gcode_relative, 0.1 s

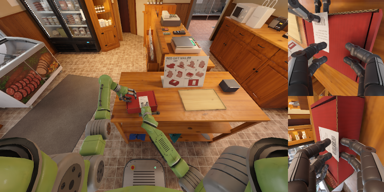R 511 -5 949, 81 10 -58, -57 -8 -82, 20, tips 18 -18 147, 18 18 146, -18 18 147, -18 -18 146. L 585 94 971, 5 -62 -79, -10 78 -62, 39, tips 18 27 146, 18 -28 147, -18 -28 147, -18 26 146. Base. Head 0 52. Camera 107 0 1602, 62 0 -79, 0 -100 0

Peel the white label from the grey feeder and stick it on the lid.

T1 G91 G1 X0.1 Y0.2 Z2.8 A0.0 B0.0 C0.0 S20.3
T2 G91 G1 X0.0 Y0.0 Z0.0 A0.0 B0.0 C0.0 S40.4
